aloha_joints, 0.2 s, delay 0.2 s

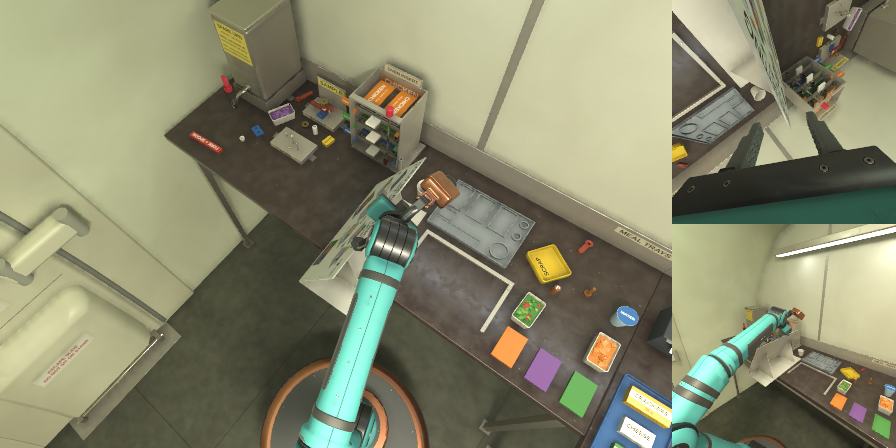R joints -6 -27 106 13 52 24, 522 92 1193, 72 26 -64, 14 85 50, 60. Base. Camera 44 -64 2041, 39 27 -88, 46 -89 -6
[-0.113, -0.469, 1.852, 0.223, 0.912, 0.424, 0.55, 0.000, 0.000, 0.000]

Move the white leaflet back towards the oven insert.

[-0.143, -0.482, 1.904, 0.201, 0.867, 0.451, 0.55, 0.000, 0.000, 0.000]
